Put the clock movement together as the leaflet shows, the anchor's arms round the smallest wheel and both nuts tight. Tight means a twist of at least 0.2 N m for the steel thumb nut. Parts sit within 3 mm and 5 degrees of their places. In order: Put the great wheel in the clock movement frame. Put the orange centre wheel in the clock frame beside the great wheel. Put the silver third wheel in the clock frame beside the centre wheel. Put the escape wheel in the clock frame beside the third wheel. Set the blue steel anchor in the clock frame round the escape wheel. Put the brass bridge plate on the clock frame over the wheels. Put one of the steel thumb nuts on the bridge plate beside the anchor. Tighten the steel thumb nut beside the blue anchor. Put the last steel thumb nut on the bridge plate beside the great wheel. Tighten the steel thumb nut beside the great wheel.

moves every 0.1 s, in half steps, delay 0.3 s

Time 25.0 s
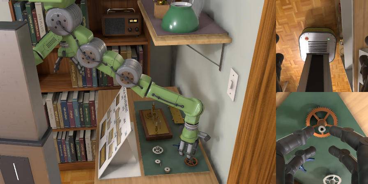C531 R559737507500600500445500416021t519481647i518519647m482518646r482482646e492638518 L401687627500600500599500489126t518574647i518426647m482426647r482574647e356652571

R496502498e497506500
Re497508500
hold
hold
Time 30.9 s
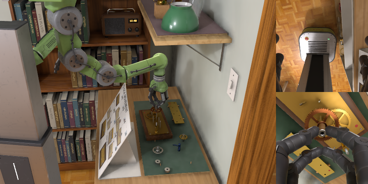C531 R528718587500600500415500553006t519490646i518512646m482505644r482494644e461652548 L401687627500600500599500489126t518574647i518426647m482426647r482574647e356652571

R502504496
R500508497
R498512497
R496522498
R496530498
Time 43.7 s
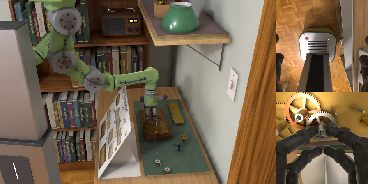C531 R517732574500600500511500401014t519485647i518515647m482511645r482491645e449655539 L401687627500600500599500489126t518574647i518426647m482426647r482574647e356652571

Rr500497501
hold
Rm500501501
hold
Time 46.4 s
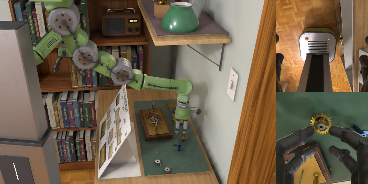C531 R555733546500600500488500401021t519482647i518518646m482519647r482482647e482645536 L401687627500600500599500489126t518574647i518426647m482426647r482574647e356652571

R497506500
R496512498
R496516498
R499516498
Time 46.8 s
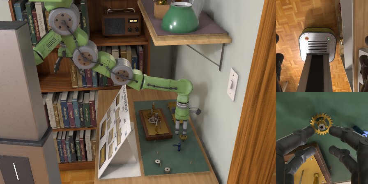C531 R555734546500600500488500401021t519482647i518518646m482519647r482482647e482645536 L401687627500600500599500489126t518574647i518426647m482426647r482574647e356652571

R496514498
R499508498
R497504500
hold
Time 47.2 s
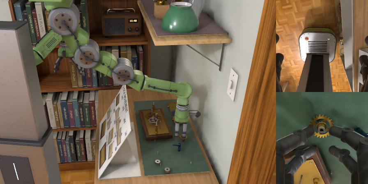C531 R555737546500600500488500401021t519482647i518518646m482519647r482482647e484645536 L401687627500600500599500489126t518574647i518426647m482426647r482574647e356652571

R496500498
hold
hold
hold
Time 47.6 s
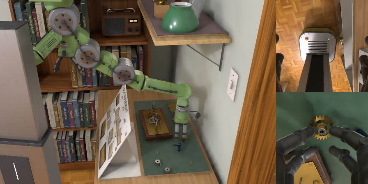C531 R555738547500600500488500401021t519482647i518518646m482519647r482482647e484645537 L401687627500600500599500489126t518574647i518426647m482426647r482574647e356652571

Rt500506500i500496500m500494500r500505500
hold
Rt500506500i500496500r500505500
Rt500504500i500495500m500494500r500505500
Rt500503500r500504500
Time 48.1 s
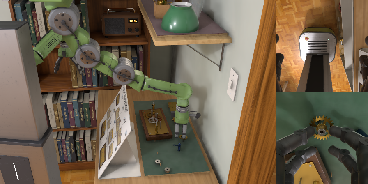C531 R555738546500600500488500401014t519486647i518516646m482515647r482484647e484645536 L401687627500600500599500489126t518574647i518426647m482426647r482574647e356652571

Rt500501500i500498500m500499500r500501500
Rt500507497i500492497m500492496r500508497
Rt500512494i500485493m500485492r500514493
R499492498m500486493
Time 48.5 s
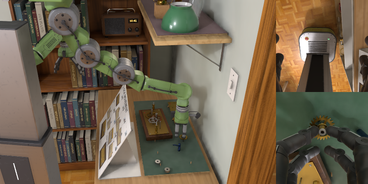C531 R555738546500600500488500401009t519489647i518513647m482510647r482489647e484645536 L401687627500600500599500489126t518574647i518426647m482426647r482574647e356652571

R499480498t500510496i500486494m500491496r500509496
R496460498
R496438498
R493420501500498500500
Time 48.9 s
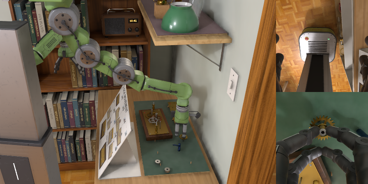C531 R555737546500600500488500401006t519490646i518512646m482505644r482494644e483645536 L401687627500600500599500489126t518574647i518426647m482426647r482574647e356652571

R483414508498492501500t500509496i500488495m500493497r500508497
R471422518498482501500t500508496r500507497
R458440528500472503500t500508497i500489496m500494498r500506498
R450460534500466503500t500507497i500490496m500495498
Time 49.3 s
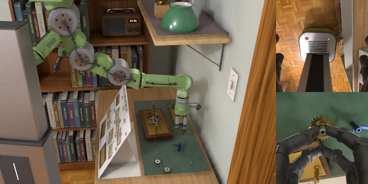C531 R553722547501600500490500401006t519490646i518512646m482505644r482494645e477645536 L401687627500600500599500489126t518574647i518426647m482426647r482574647e356652571

R447474536501464502500r500505498
R447484536500462500500
R447492536498462501500t500506497i500491496m500496498r500504498
R449498535500464503500
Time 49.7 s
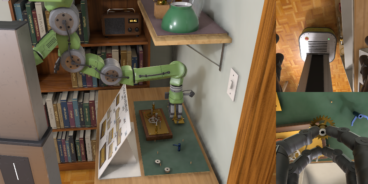C531 R544713554501600500513500401006t519490647i518513646m482506645r482493645e468646537 L401687627500600500599500489126t518574647i518426647m482426647r482574647e356652571

R449500535501464502500t500506498i500492497e466500506
R450502534501466502500t500507497i500491497m500495498r500505498e467500503
R452508532501468502500t500508497i500489496m500493497r500507497e470504503
R462514527500474500500m500494498e477508503
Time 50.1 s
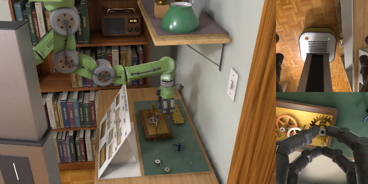C531 R533712562500600500539500408007t519490646i518513646m482506645r482493645e459647538 L401687627500600500599500489126t518574647i518426647m482426647r482574647e356652571

R475516517500482500500r500506498e487506503
R488516507501490502500t500507497i500490496m500495498r500505498e496506501
R494512499e500504500
Rt500506498i500491497m500496498r500504498
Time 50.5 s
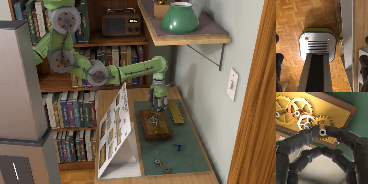C531 R525715568500600500556500417006t519490647i518513646m482506645r482493645e454648539 L401687627500600500599500489126t518574647i518426647m482426647r482574647e356652571

R497500500i500492497
Rm500497499
Rt500505498r500503499
Ri500493498m500498499r500502499
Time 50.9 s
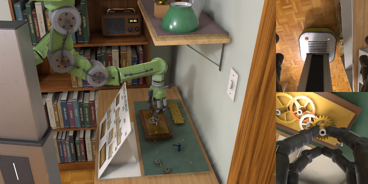C531 R525717568499600500557501418007t519490647i518513646m482506645r482493645e454649539 L401687627500600500599500489126t518574647i518426647m482426647r482574647e356652571

R498500497t500504498i500494498m500498499
R498504497m500499499r500501499
R499508498i500494498
R499510498i500493497r500502499
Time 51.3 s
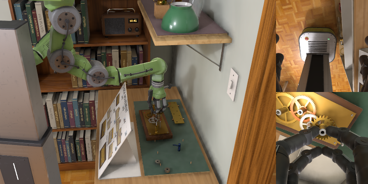C531 R525717568499600500557501418007t519490647i518513647m482506645r482493645e453649539 L401687627500600500599500489126t518574647i518426647m482426647r482574647e356652571

R497516500t500506498i500491497m500496499r500504499
R497524500t500507497i500490496m500495498r500505498
R499532498i500490496m500494498r500506498
R499534498m500495498r500505498
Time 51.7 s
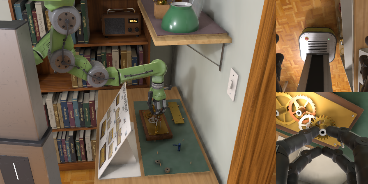C531 R525720568499600500557501418007t519490647i518513646m482506645r482493645e454650539 L401687627500600500599500489126t518574647i518426647m482426647r482574647e356652571

R498532497i500491496m500496498r500504498
R496530498t500506498i500492497
R498522497500500497500m500497499
R498512497
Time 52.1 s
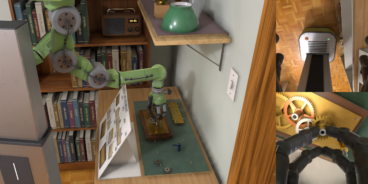C531 R525727568499600500557501418007t519490647i518513646m482506645r482493645e455651539 L401687627500600500599500489126t518574647i518426647m482426647r482574647e356652571

R496504498t500503499i500496499m500498500r500502500
R496500498500500500500t500500499i500500501m500499500r500500501
R499498498t500499500i500501500m500501500r500499500
Rt500498499i500501499m500502499r500498499
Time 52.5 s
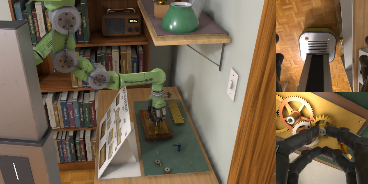C531 R525731568500600500557500418007t519490647i518513646m482506645r482493645e454652539 L401687627500600500599500489126t518574647i518426647m482426647r482574647e356652571

Rt500498500i500502499m500503499r500498499
Rt500497500i500503500m500503500r500497500
Rt500496500i500505500m500507501r500494501
Ri500503500m500507501r500494501
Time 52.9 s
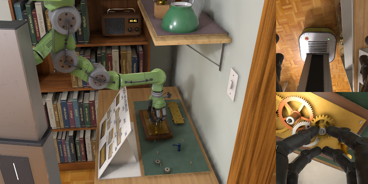C531 R525731568500600500557500418011t519487647i518514646m482508644r482491645e455652539 L401687627500600500599500489126t518574647i518426647m482426647r482574647e356652571

Ri500501500m500506501r500495501
Ri500499500m500504501r500497501
Rr500498501
hold
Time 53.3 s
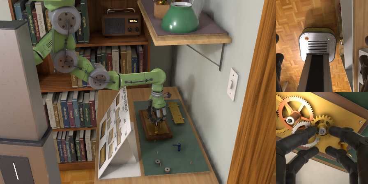C531 R525731568500600500557500418018t519484647i518518646m482515645r482485646e455652539 L401687627500600500599500489126t518574647i518426647m482426647r482574647e356652571

hold
R496484498
R498470497
R501452494500504500500
R505444486500512500500t500498500i500502500m500502500r500498500
R514450469500526500500
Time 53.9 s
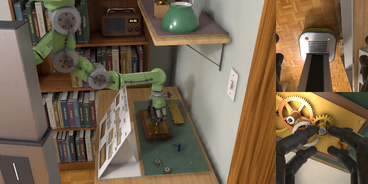C531 R525729568500600500557500418018t519483647i518517646m482516646r482484647e454652539 L401687627500600500599500489126t518574647i518426647m482426647r482574647e356652571

R522464453500540500500
R527478446500548500500
R530490444498550501500
R530498444498548501500
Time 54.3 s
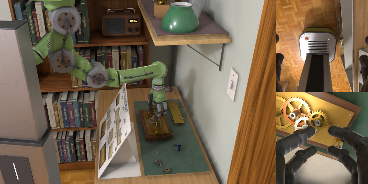C531 R527719564500600500546500411021t519482647i518518646m482518646r482482647e454650537 L401687627500600500599500489126t518574647i518426647m482426647r482574647e356652571

R531498445500548500500
R530502447500550500500
R531502445499550498500
R531502445499548498500
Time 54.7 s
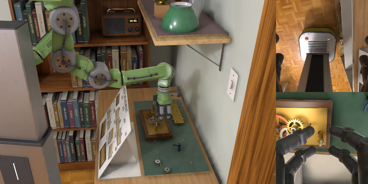C531 R534717552500600500511500401021t519481647i518519646m482518646r482482647e459649535 L401687627500600500599500489126t518574647i518426647m482426647r482574647e356652571

R531504445499548498500
R533512444499548498500
R532524447500546500500
R525544458500538500500
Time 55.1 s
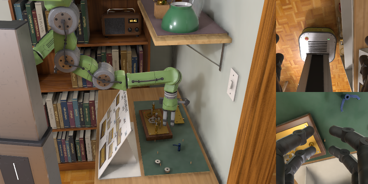C531 R541718541500600500475500403021t519481647i518519646m482518646r482482647e465649532 L401687627500600500599500489126t518574647i518426647m482426647r482574647e356652571

R519556470499526498500
R508550484499514498500
R501534494
R496520498500500497500
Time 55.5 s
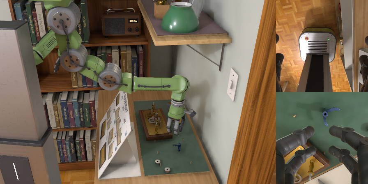C531 R547726531499600500446500416021t519481647i518519646m482518646r482482647e473648530 L401687627500600500599500489126t518574647i518426647m482426647r482574647e356652571

R496510501
R497502500
R499500498
hold
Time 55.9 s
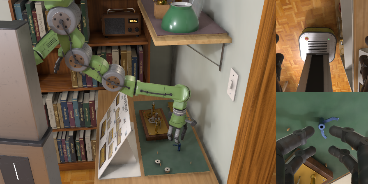C531 R548733530500600500443500418021t519481647i518519646m482518646r482482647e474649529 L401687627500600500599500489126t518574647i518426647m482426647r482574647e356652571

hold
R497504500
R496512498
R496518498
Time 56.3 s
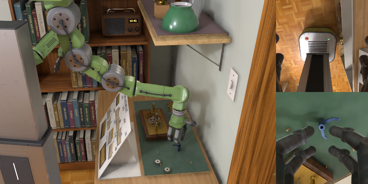C531 R548733530500600500443500418021t519481647i518519646m482518646r482482647e474649529 L401687627500600500599500489126t518574647i518426647m482426647r482574647e356652571

R499518498
R497514500
R499508498
R497504500
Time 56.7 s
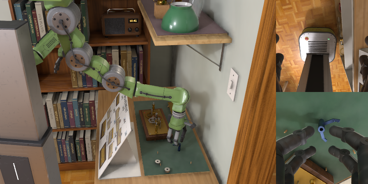C531 R548737530500600500443500418021t519481647i518519646m482518646r482482647e475650529 L401687627500600500599500489126t518574647i518426647m482426647r482574647e356652571

hold
R496500498
hold
hold
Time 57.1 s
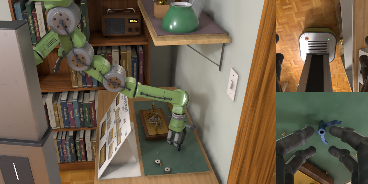C531 R548738530500600500443500418021t519481647i518519646m482518646r482482647e475650529 L401687627500600500599500489126t518574647i518426647m482426647r482574647e356652571

hold
Rt500505500i500496500m500496500r500505500
hold
Rt500505500i500496500r500505500
Rt500505500i500496500m500496500r500505500
Ri500496500m500496500r500504500
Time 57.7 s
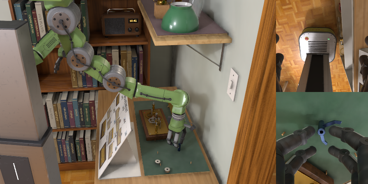C531 R548738530500600500443500418016t519485647i518517646m482516646r482485647e475650529 L401687627500600500599500489126t518574647i518426647m482426647r482574647e356652571

Ri500496500m500496500
Rt500503499i500495499m500496499r500505498
Rt500510495i500486493m500487494r500514493
R499492498t500516492i500479489m500481490r500521489
